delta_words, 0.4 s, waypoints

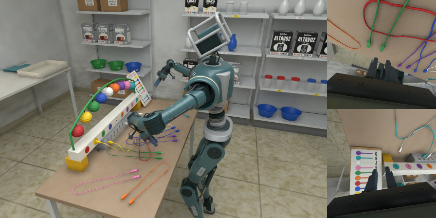R -65 686 1756, -56 82 -4, 7 0 -100, 22. L -52 811 1126, 57 82 4, -7 0 100, 22. Base. Camera 890, 0 46 89, 100 1 0

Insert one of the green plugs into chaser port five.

R right 0 cw 1 L right 12 down 6 away 2 cw 3 B499500500
